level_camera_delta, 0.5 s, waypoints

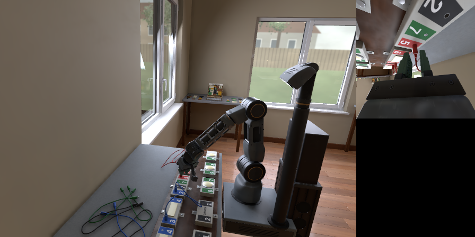R 50 603 1027, -24 86 44, -87 1 -50, 21. Base. Camera 677, 1 29 96, 100 -4 0

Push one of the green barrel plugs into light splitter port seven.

R489453475522441494500 B500500500
